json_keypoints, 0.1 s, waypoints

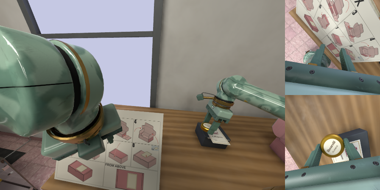R 329 -487 140, 5 15 -99, 73 -68 -7, 57. L 374 -26 262, 39 -8 -92, 1 -100 10, 40. Base. Camera 176 -44 483, 79 -42 -44, -47 -88 0
{"right": {"points": [323.5, -504.4, 258.8, 300.7, -460.6, 142.8, 357.1, -512.5, 137.6]}, "left": {"points": [327.2, -15.7, 371.6, 374.1, -55.5, 264.4, 373.4, 3.9, 258.6]}, "base": [0.0, 0.0, 0.000]}

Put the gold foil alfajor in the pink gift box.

{"right": {"points": [286.2, -549.9, 259.1, 267.8, -506.0, 142.8, 315.6, -563.3, 137.7]}, "left": {"points": [327.5, -14.8, 372.4, 374.3, -55.3, 265.3, 373.5, 4.0, 259.1]}}
